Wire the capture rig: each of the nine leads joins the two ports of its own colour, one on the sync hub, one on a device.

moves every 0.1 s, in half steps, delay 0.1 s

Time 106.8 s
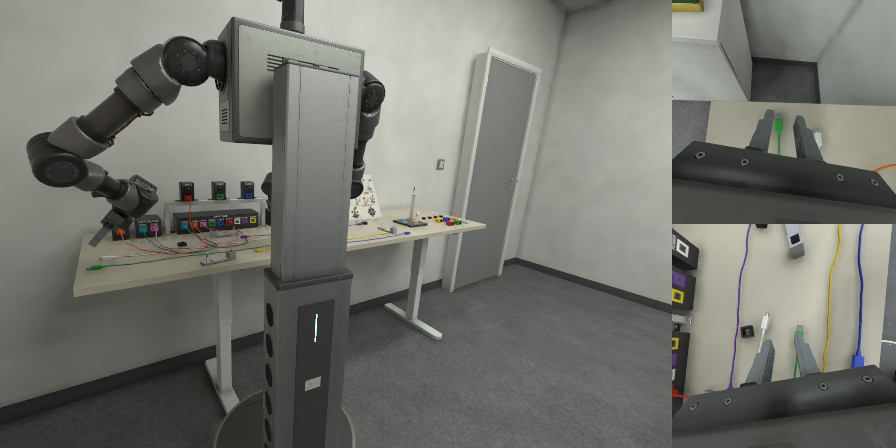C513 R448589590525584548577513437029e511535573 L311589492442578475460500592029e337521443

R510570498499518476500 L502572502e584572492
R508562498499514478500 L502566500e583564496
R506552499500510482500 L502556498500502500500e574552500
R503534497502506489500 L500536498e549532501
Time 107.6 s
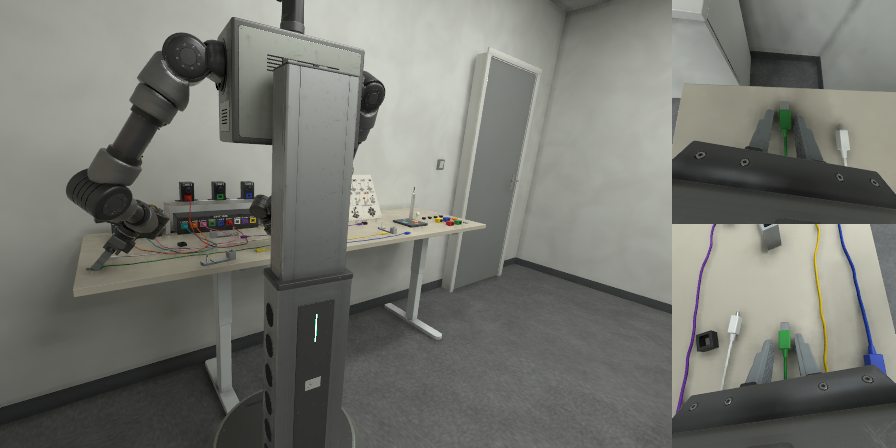C513 R450605590545578544570500429029e499539565 L311605492442578476461500592029e357536442

R500500500500500500471 L500500500500500500471
hold
hold
hold
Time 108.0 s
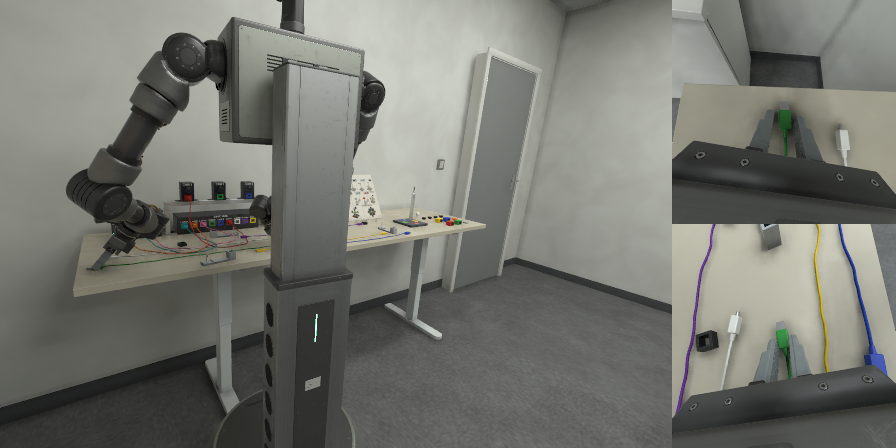C513 R450605590545578544570500429015e499539565 L311605492442578476461500592016e357536442

hold
hold
R500494500500498502500 L500496502
R496472499499494506500 L503472503500502502500
R491446498497490513500 L506444507500504502500
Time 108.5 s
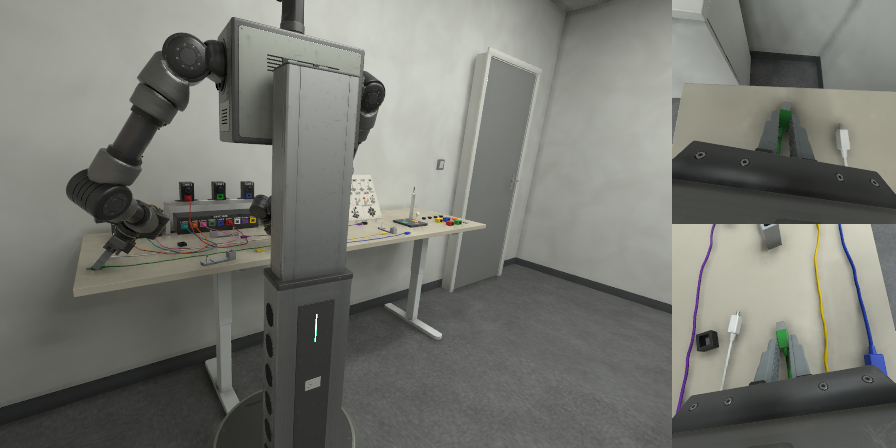C513 R450604590544578545571501429015e500538566 L311604492442578476461500592015e354535442

R489432498496484521500 L503426505500506500500
R491426496496476528500 L502422502500508498500
R502426483499470525500 L510424490498516498500
R512430469502466518500 L520428479498524500500
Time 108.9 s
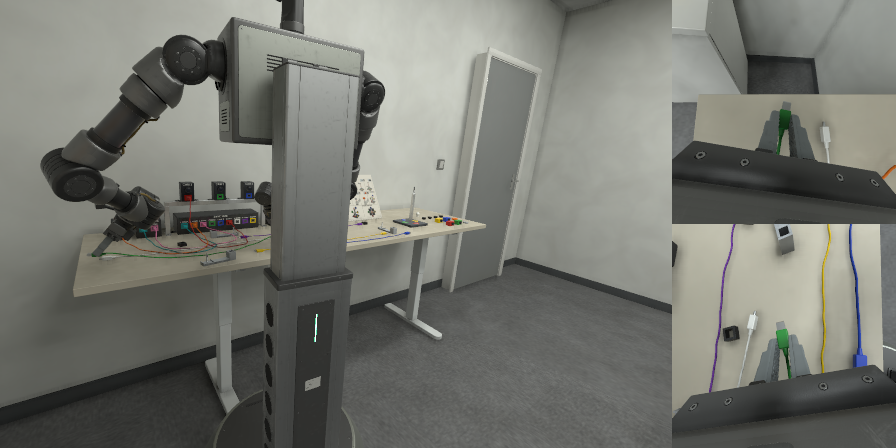C513 R448590589525585547579511439015e512536573 L312590493441578479466499594015e336519442

R514450468506464507500 L524446487500532500500
R505468485508464498500 L519466510500536498500
R479474525508470488500 L504474556500536498500
R453468566506478482500 L488470597500532500500
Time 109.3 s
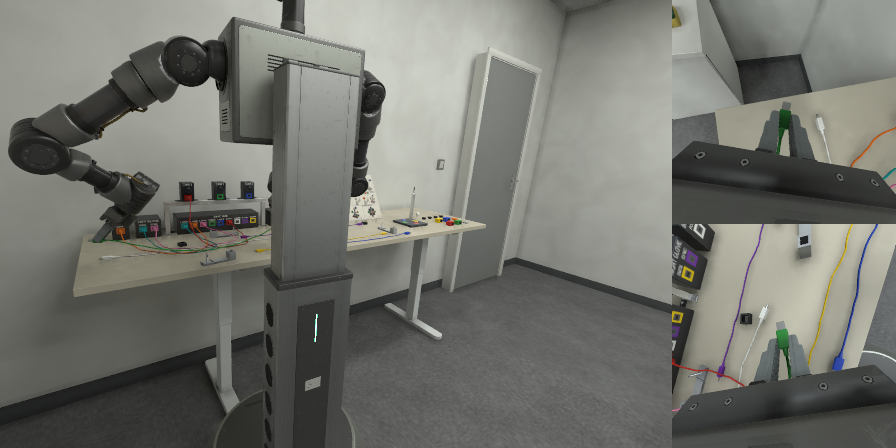C513 R450581585509583555591516461015e517531580 L316580493437578492488500599015e329509438

R436464584506482480500 L485466620500530500500
R436462584506480482500 L490466621500530500500
R442460572505476487500 L508468619500532500500
R451460558504472491500 L529472614502534502500
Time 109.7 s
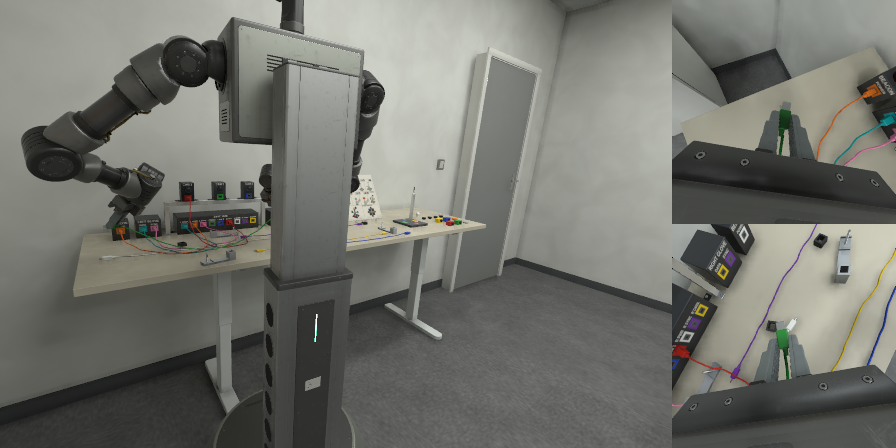C513 R437573601512580559597505475015e507529582 L314574516438578505510501600015e332517448

R458460540505470493500 L555474609502536502500
R465464526503470495500 L573482599500534500500
R470466513502470498500 L587488589500532500500
R478470503500470498500 L598492583500532500500
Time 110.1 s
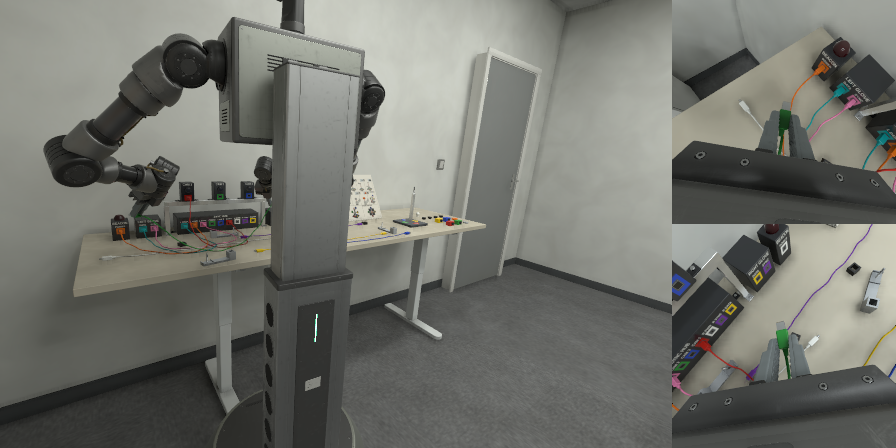C513 R429566608503578563600500495015e505528583 L325570538440577520533501594015e333519461

R483472496500470500500 L603494576502530498500
R483472496500470500500 L602494574500530498500e518508574
R481470496500470500500 L602494574500530498500e524512574
R479470496500468500500 L601494578500532500500
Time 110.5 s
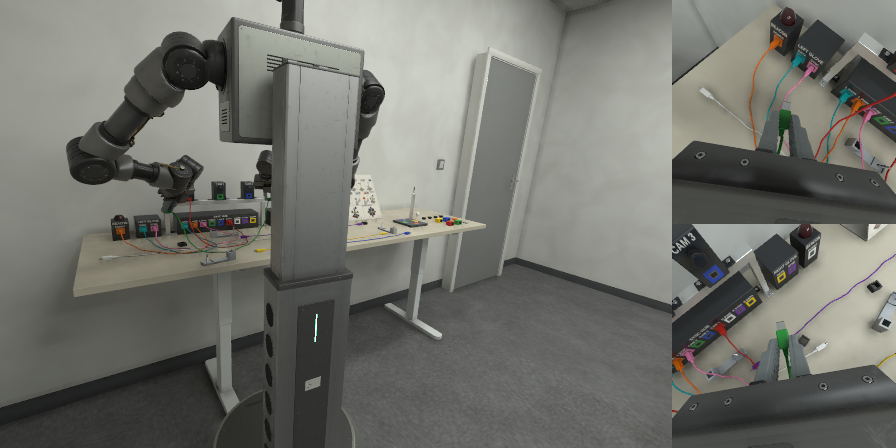C513 R425560608490578562599500516015e507529582 L345568553446577533552501585015e335519476

R478474501500470502500 L597502579500530500500
R475474506500470502500 L590510583500530500500
R468480513500472500500 L581524589502528498500
R464484522500474500500 L567538592502526498500
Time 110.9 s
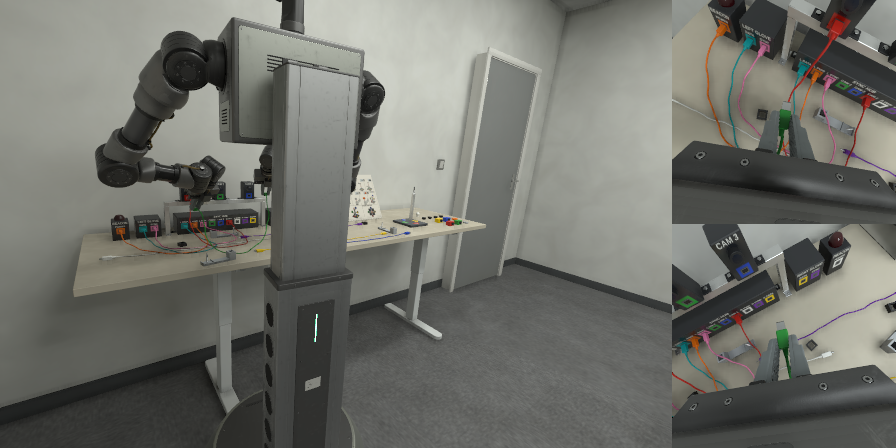C513 R420554608477578558593500537015e507533577 L364569570454578543569501572015e347527487

R461492535502478500500 L544554591502522500500
R458498544502480500500 L525566587500520502500
R456502551500484500500 L508580584500516500500
R458506550500488502500 L496582577500512500500
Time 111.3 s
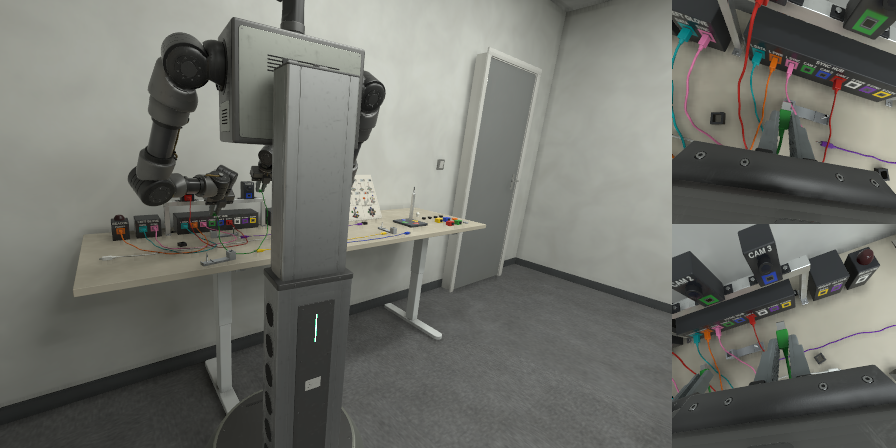C513 R412553616468578554586500551015e500535571 L373580589461578549579501561015e369538491

R465506545500492502500 L493572561502510500500
R473504535500494500500 L493552544502508500500
R485500518500496500500 L495530524
R493498506 L495512507
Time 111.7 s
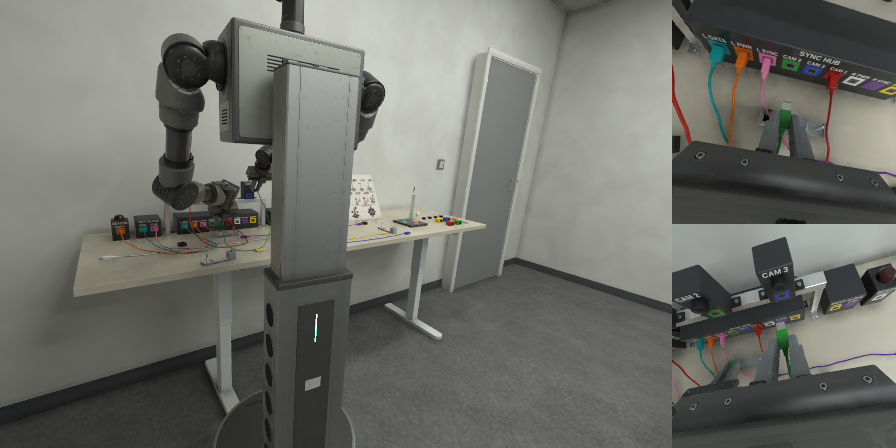C513 R405554624465578552583500556015e494534571 L372594601465578552583500556015e378539497

hold
L498500498
hold
hold
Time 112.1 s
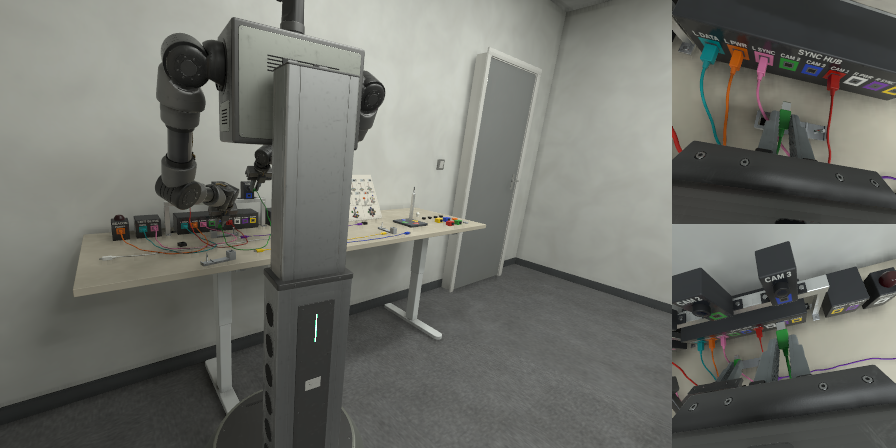C513 R405554624465578552583500556015e494534571 L371594601465578552583500556015e378539497

hold
hold
hold
hold
hold
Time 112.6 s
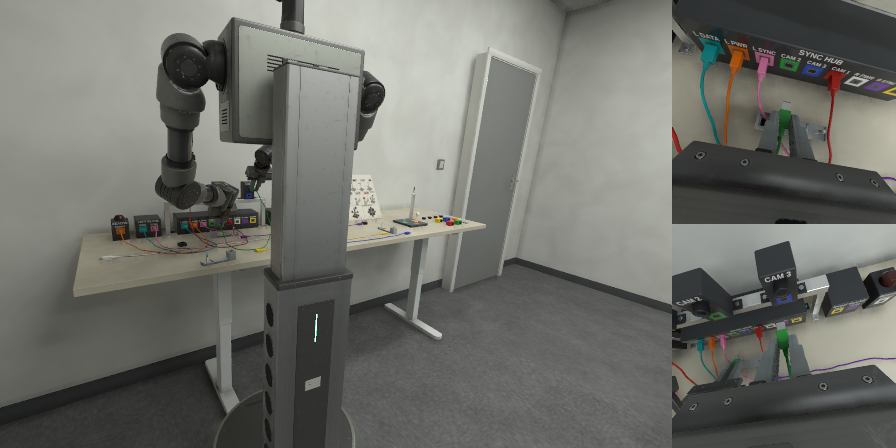C513 R405554624465578552583500556015e494534571 L371594601465578552583500556015e378539497

R502500498 L500500498
hold
hold
hold
L485498518
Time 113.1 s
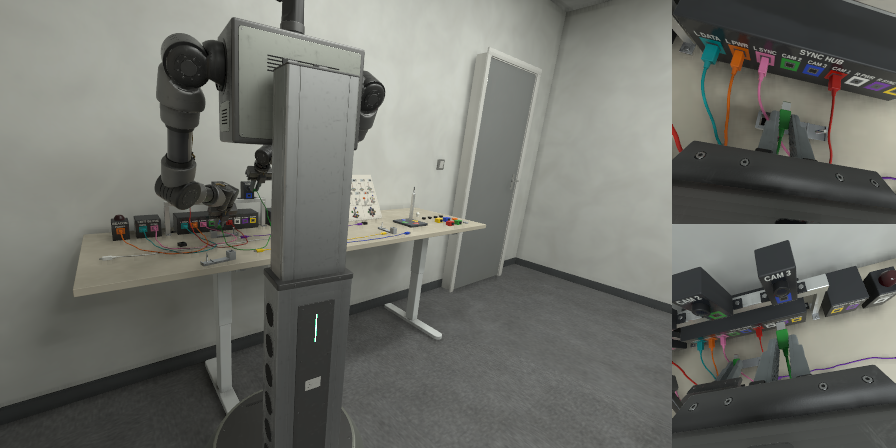C513 R405554624465578552583500556015e495534571 L371594601465578552583500556015e377539497

L471498535
L461500545500498500500
L462506543
L473510535
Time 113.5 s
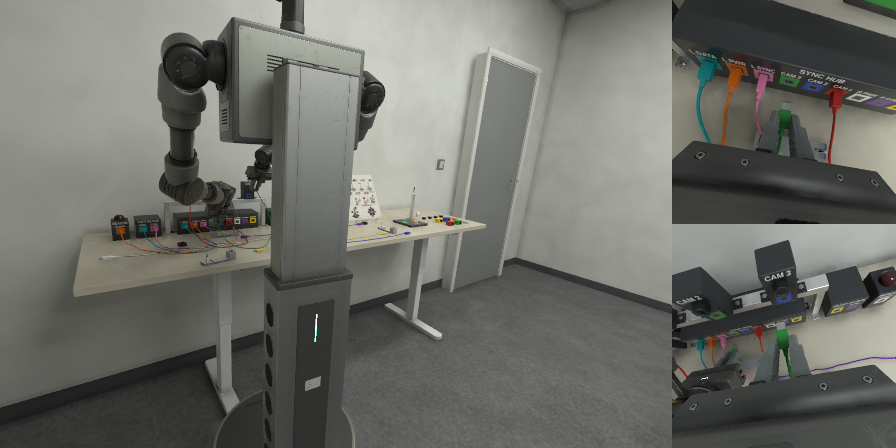C513 R405554624465578552583500556015e495534571 L364595608464578552582500557015e378536504

L482510522
L490506512
L492502510
L492500512
